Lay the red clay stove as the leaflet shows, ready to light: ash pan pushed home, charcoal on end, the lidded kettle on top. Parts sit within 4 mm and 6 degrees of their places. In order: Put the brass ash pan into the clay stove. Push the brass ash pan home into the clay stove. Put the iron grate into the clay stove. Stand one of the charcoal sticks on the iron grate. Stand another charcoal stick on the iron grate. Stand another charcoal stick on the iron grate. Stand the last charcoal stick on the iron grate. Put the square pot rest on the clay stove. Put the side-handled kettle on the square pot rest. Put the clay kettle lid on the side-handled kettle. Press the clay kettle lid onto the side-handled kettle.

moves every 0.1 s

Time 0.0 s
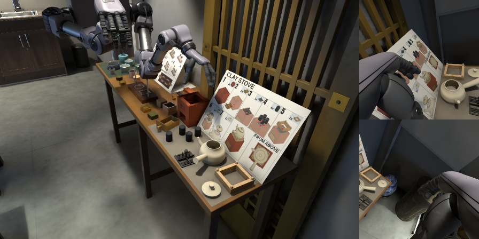C533 R454545440500600500550500414096t515488623i526605624m505606625r484606622l460602603e419562500 L520597475494592462410512542096t515512623i526395624m505394625r484394622l460398603e459611546

hold
R500497500 L500497500
R500490500e500490500 L500490500e500491500
R500482500e500482500 L500482500e500482500
R500477500e500477500 L500477500e500477500
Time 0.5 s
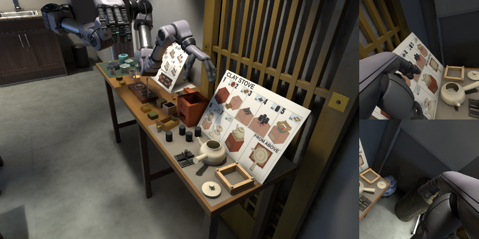C533 R454540440500600500550500414096t515488623i526605624m505606625r484606622l460602603e419558500 L520591474494592462410512542096t515512623i526395624m505394625r484394622l460398603e459607546

R500480500e500480500 L500480500e500479500
R500484500e500484501 L500484500e500483501
Le500491501
hold
hold
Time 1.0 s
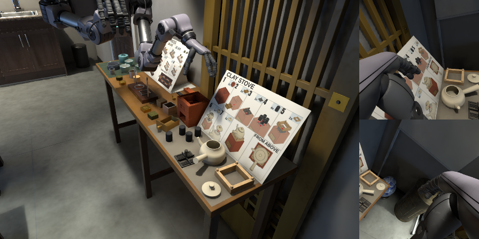C533 R454535440500600500550500414096t515488623i526605624m505606625r484606622l460602603e419551500 L520587475494592462410512543096t515512623i526395624m505394625r484394622l460398603e459600546

hold
R500499500
B500499501
B502492506
B504480515
B508465526
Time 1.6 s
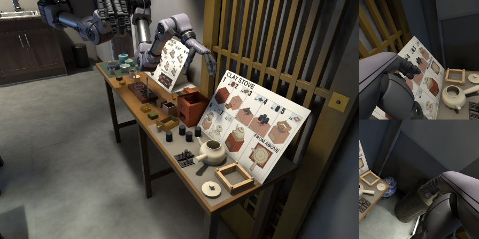C533 R454535439500600500552500415096t515488623i526605624m505606625r484606622l460602603e418551498 L520586475495592462410512541096t515512623i526395624m505394625r484394622l460398603e457600545

B511452536
B513444542
B514440545
B514441545
B513446541
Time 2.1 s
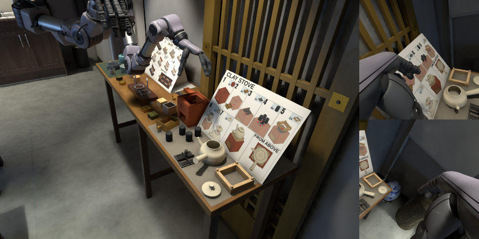C533 R455535428500600500564500423096t515488623i526605624m505606625r484606622l460602603e411551482 L514586474501592461404512527096t515512623i526395624m505394625r484394622l460398603e442600534

B511455535
B508467525
B505481515
B501493506
B499498506
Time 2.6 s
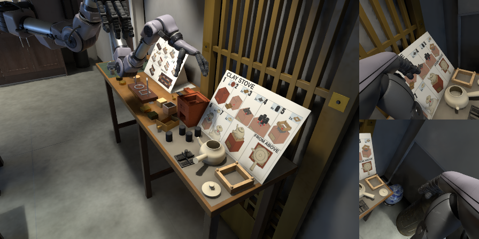C533 R457534423500600500570500429096t515488623i526605624m505606625r484606622l460602603e408551473 L512586473504592461403512519096t515512623i526395624m505394625r484394622l460398603e435600527

B498497511
B497493519
B497489527
B496486534
B496484540
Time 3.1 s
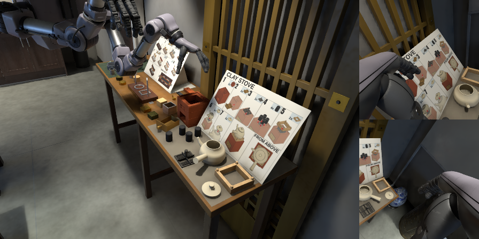C533 R463534429500600500575500434096t515488623i526605624m505606625r484606622l460602603e410551475 L514586483507592462401512512096t515512623i526395624m505394625r484394622l460398603e433600531

B495481547
B494479552
B493477558
B493475563
B493473568
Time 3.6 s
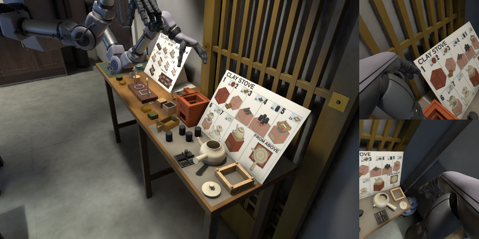C533 R475535445500600500587500450096t515488623i526605624m505606625r484606622l460602603e414551480 L514586508514592464401512492096t515512623i526395624m505394625r484394622l460398603e426600540

B493471573
B492470576
B492469579
B492468580
B492467583
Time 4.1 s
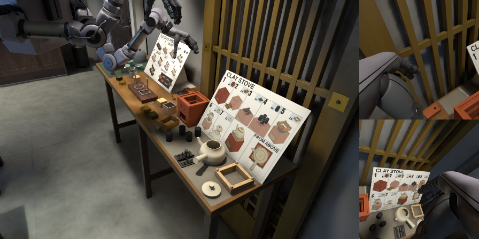C533 R486534472500600500597500477096t515488623i526605624m505606625r484606622l460602603e419551488 L507586543524592469407512465096t515512623i526395624m505394625r484394622l460398603e413600549

B491466586
B491465589
B491465588
B491465586
B491466584
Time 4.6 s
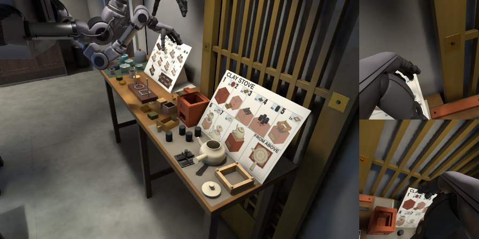C533 R490534504500600500600500508096t515488623i526605624m505606625r484606622l460602603e420551499 L487586578532592478423512438096t515512623i526395624m505394625r484394622l460398603e396600554

B492465586
B492467583
B492468580
B492470576
B493471574
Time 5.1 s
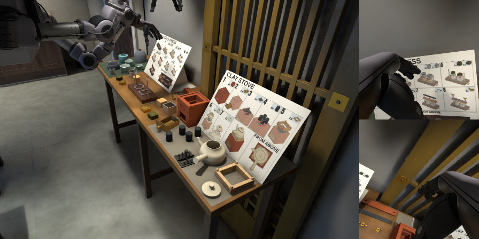C533 R484534534500600500593500537096t515488623i526605624m505606625r484606622l460602603e419551508 L458586604537592489445512417096t515512623i526395624m505394625r484394622l460398603e379600554

B493473570
B493474565
B493476560
B494478555
B495481548
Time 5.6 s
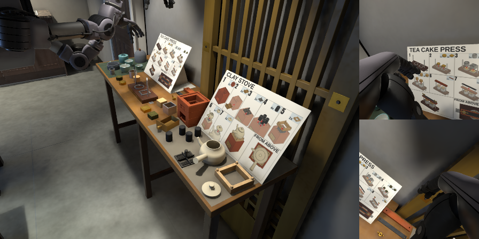C533 R473535555500600500582500558096t515488623i526605624m505606625r484606622l460602603e416551515 L432586618539592498466512407096t515512623i526395624m505394625r484394622l460398603e366600551

B495483543
B495486536
B496489529
B498491522
B499494515
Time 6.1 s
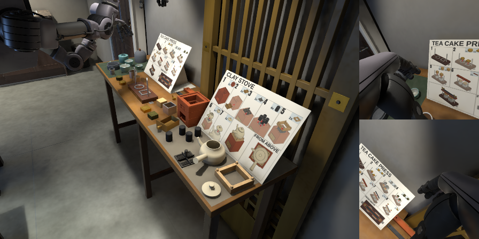C533 R465535566500600500574500568096t515488623i526605624m505606625r484606622l460602603e413551519 L417586622539592503478512403096t515512623i526395624m505394625r484394622l460398603e360600548

B499497508
hold
hold
hold
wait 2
Rr500499500
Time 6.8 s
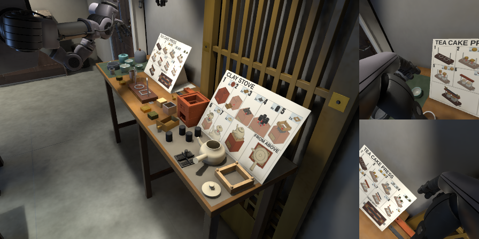C533 R464534567500600500573500569096t515488623i526605624m505606625r484606622l460602603e413551519 L415586623539592503479512403096t515512623i526395624m505394625r484394622l460398603e359600547

Rr502480500l502492504
Rr504448487l508464505
Rr505439457l512440485
Rr502461448l510449457
Rl504477454
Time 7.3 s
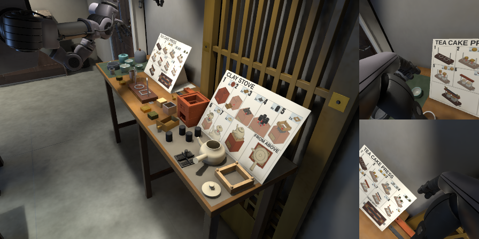C533 R464534567500600500573500569096t515488623i526605624m505606625r489540575l473537576e413551519 L415586623539592503479512403096t515512623i526395624m505394625r484394622l460398603e359600547

Rr500500486l500498476
Rr500500495l500500493
Rl500500497
R501503499500501500500
R504509498501504501500
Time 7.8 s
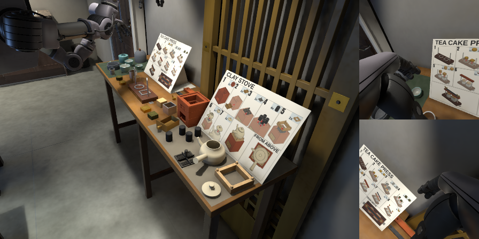C533 R464535567500600500573500568096t515488623i526605624m505606625r489540566l473537560e413551519 L415586623539592503479512403096t515512623i526395624m505394625r484394622l460398603e359600547

R509518495502507503500
R514528492503511504500
R517537488503515505500
R519545483504519505500
R521554478504522506500
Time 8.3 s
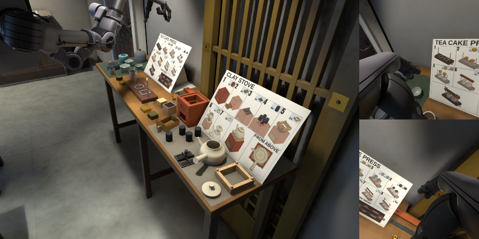C533 R472554561493599508588503547096t515488623i526605624m505606625r489540566l473537560e414564516 L415586623539592503479512403096t515512623i526395624m505394625r484394622l460398603e359600547

R521560472504525505500
R520564466504527504500
R517567460504528504500
R515568453504529502500
R511566448503530500500
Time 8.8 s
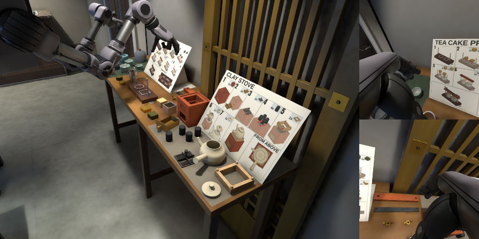C533 R482588540493598520600507498096t515488623i526605624m505606625r489540566l473537560e411591502 L415586623539592503479512403096t515512623i526395624m505394625r484394622l460398603e359600547

R506562444503529499500
R501556441502528497500
R497550439501526495500
R494543441501524494500
R492536443501522494500
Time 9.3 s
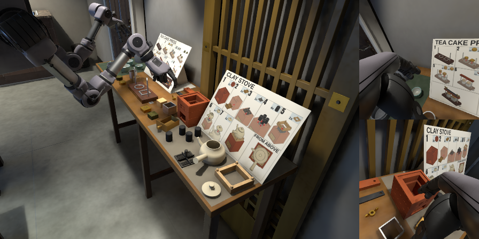C533 R482615509511596524588502452096t515488623i526605624m505606625r489540566l473537560e399614480 L415586623539592503479512403096t515512623i526395624m505394625r484394622l460398603e359600547

R490528447500519493500
R490520453499516493500
R490515460500513494500
R491511466500511495500
R493507475500508496500
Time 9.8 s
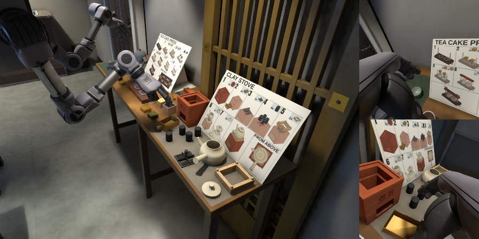C533 R478623487527594520573493432096t515488623i526605624m505606625r489540566l473537560e388624461 L415586623539592503479512403096t515512623i526395624m505394625r484394622l460398603e359600547

R495504484500505497500
R497502492499502498500
R499501498
hold
hold
hold
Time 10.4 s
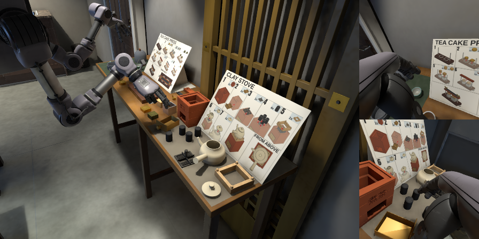C533 R477624484530594518571491430096t515488623i526605624m505606625r489540566l473537560e385625457 L415586623539592503479512403096t515512623i526395624m505394625r484394622l460398603e359600547

R499508493504500499500t500503501i500498501m500497500
R497518486508499497500t500506501i499494501m500494500
R495526478511499495500t500509501i499491501m500491500
R495528477513499495500m500490500
R496523480511499496500t500505500i500496500m500495500
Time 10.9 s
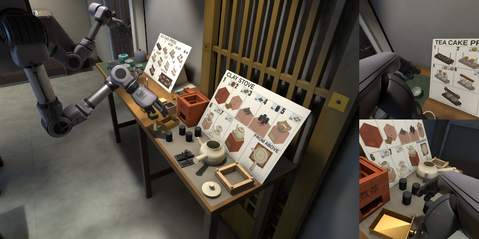C533 R476633477535588532571497430085t515497624i525596626m505597625r489540566l473537560e379627438 L415586623539592503479512403096t515512623i526395624m505394625r484394622l460398603e359600547

R497516486507499497500t500505500i500496500m500496500
R498507494t500505501i500498500
Rt500512501i500495501m500493500r500501498l500500498
Rt499500500i500499500m500499500r500501500l500500499
R500500500500500500500t500503500i500498500m500498500r500500499
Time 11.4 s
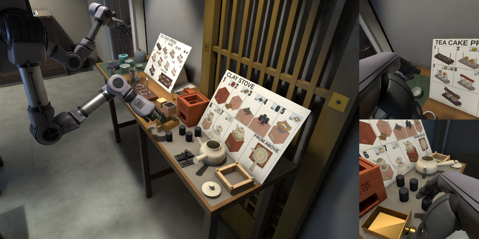C533 R475638474537585538572500430069t515506625i524591626m505590625r489541565l473537558e376626428 L415586623539592503479512403096t515512623i526395624m505394625r484394622l460398603e359600547

R501501501t500495499i500501499m500503500r500499501l500500501
R506504506m500502500
R512507512r500500501
R517515518
R518523519
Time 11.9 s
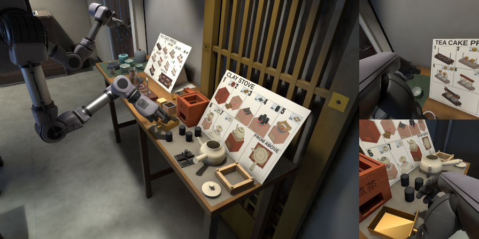C533 R479641478537585538572500430075t515502624i525592625m505592625r489540566l473537559e380626433 L415586623539592503479512403096t515512623i526395624m505394625r484394622l460398603e359600547

R513528514
R506527506
R501522501
R500515500
R500508500
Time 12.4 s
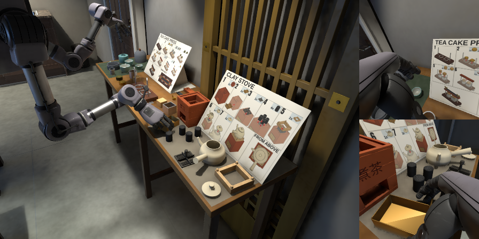C533 R483653482537585538572500430076t515501624i525592625m505592625r489540566l473537559e381626435 L415586623539592503479512403096t515512623i526395624m505394625r484394622l460398603e359600547

hold
hold
Rt500503500i500498500m500498500
Rt500506500i499494500m500495500
Rt500506500m500495500
Rt500505500i499494500m500495500
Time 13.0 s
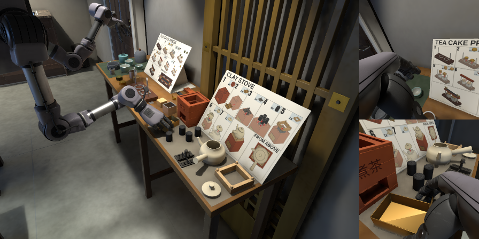C533 R483654482537585538572500430066t515506624i524587625m505588625r489540566l473537559e381626435 L415586623539592503479512403096t515512623i526395624m505394625r484394622l460398603e359600547

Rt500505500i499494500m500495500
Rt500505500i499495500m500495500
Rt500505500i500495500m500495500
Rt500499500i500500501m500495500
Rt500502500i500499500m500499500
Rt500508500i500497500m500498500r500500498l500500499
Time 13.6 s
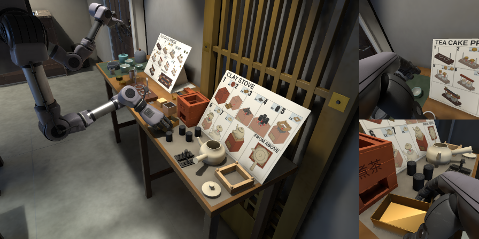C533 R483654482537585538572500430057t515509624i524582626m505582626r489540566l473537559e381626435 L415586623539592503479512403096t515512623i526395624m505394625r484394622l460398603e359600547

Rt501514499i500494499m500496499r500500497l500500497
Rt501514499i500494499m500494499r500500497
Rt501514499i499492499m500493498r500500497l500500497
Rr500500497
Rm500493499r500500497l500500498
Rr500500497l500500498
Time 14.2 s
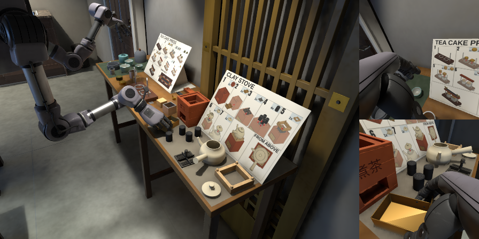C533 R483654482537585538572500430055t515511624i524581625m505582625r489540561l473537555e381626435 L415586623539592503479512403096t515512623i526395624m505394625r484394622l460398603e359600547

hold
R500499500500501500500r500501497l500501498
R501494501500502500500
R503489502500503500500
R506490504500507499500r500501499l500501499
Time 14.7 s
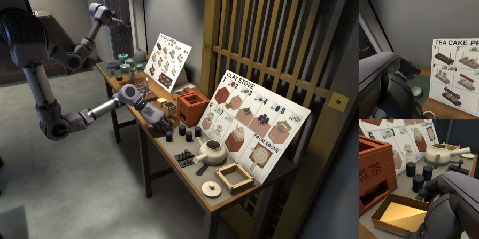C533 R483652482537585537570500429055t515511624i524581625m505582625r488541557l473538552e381626437 L415586623539592503479512403096t515512623i526395624m505394625r484394622l460398603e359600547

R509493505500510499500
R508497505500510500500
R506498503500507500500t502514499r500501499l500501499
hold
R500499500500501500500
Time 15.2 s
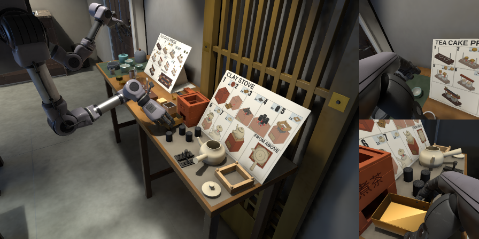C533 R487650484543585532560500420055t515511624i524581625m505582625r488543555l472540551e385626444 L415586623539592503479512403096t515512623i526395624m505394625r484394622l460398603e359600547

R500499500
hold
R501500501
R504500503501501501500
R508500505501501502500
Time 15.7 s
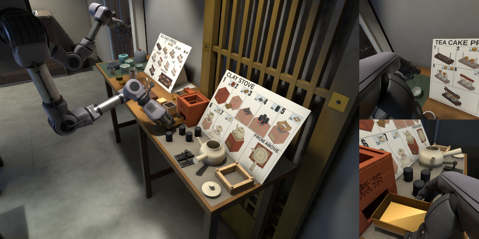C533 R487650484542585532559501419055t515511624i524581625m505582625r488543555l472540551e386626445 L415586623539592503479512403096t515512623i526395624m505394625r484394622l460398603e359600547

R509499504
R507499501500501500500
R505500500500502500500
R504500502500503500500
R505500506500506500500
